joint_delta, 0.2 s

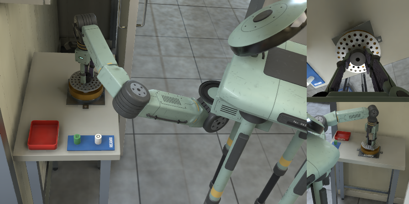R joints -49 114 82 89 66 98 -47, 745 -3 940, 0 0 -100, 5 -100 0, 37. Torso joints 552. Camera 204 1013 1919, 17 -70 -69, -93 -34 12

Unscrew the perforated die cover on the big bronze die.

R498500498503499501193488
